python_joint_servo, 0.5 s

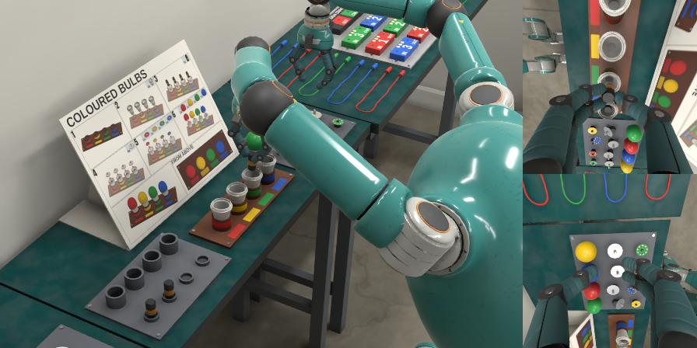R joints 111 88 -70 82 100 -96 -158, 557 -416 113, 1 0 -100, -100 1 -1, 34, tips 0 -26 145, 12 25 147, -12 25 147. L joints 147 30 -106 72 -54 78 62, 536 -53 113, -1 0 -100, 100 -2 -1, 10, tips 0 14 145, 12 -13 146, -12 -12 147. Torso joints 350. Base. Camera -173 1337 1143, 36 -74 -57, -89 -45 2
right.servo_j([1.931, 1.531, -1.217, 1.439, 1.743, -1.684, -2.750])
right.gripper.move(0.034)
right.move_thumb(0.000, -0.026, 0.145)
right.move_index(0.012, 0.025, 0.147)
right.move_middle(-0.012, 0.025, 0.147)
left.servo_j([2.564, 0.526, -1.851, 1.252, -0.939, 1.354, 1.076])
left.gripper.move(0.010)
left.move_thumb(0.000, 0.014, 0.145)
left.move_index(0.012, -0.013, 0.146)
left.move_middle(-0.012, -0.012, 0.147)
torso.move(0.350)
base.move(0.000, 0.000, 0.000)

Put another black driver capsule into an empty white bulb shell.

left.servo_j([2.512, 0.521, -1.854, 1.255, -0.944, 1.319, 1.068])
left.gripper.move(0.000)
left.move_thumb(0.000, 0.007, 0.142)
left.move_index(0.012, -0.009, 0.145)
left.move_middle(-0.012, -0.003, 0.143)
